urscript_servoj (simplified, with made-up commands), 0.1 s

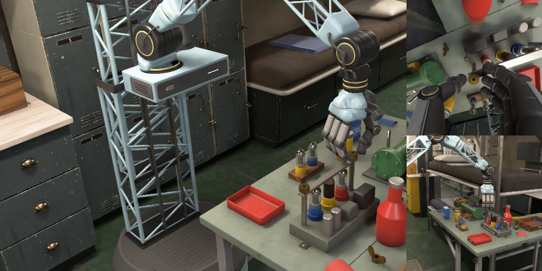R joints -8 47 -9 79 9 55 110, 853 40 171, 1 1 -100, -38 -92 -1, 32, tips 0 -29 176, 30 26 178, 0 27 179, -30 26 178. Torso joints 574. Camera 1500 -961 826, -70 55 -45, 65 76 -9
servoj([-0.1440, 0.8130, -0.1567, 1.3772, 0.1484, 0.9557, 1.9142])
rq_move(201)
set_thumb([0.000, -0.029, 0.176])
set_index([0.030, 0.026, 0.178])
set_middle([0.000, 0.027, 0.179])
set_ring([-0.030, 0.026, 0.178])
set_torso([0.574])

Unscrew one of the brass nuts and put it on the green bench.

servoj([-0.2075, 0.8244, -0.2586, 1.3810, 0.2368, 0.9571, 2.2626])
set_thumb([0.000, -0.028, 0.176])
set_middle([0.000, 0.026, 0.179])
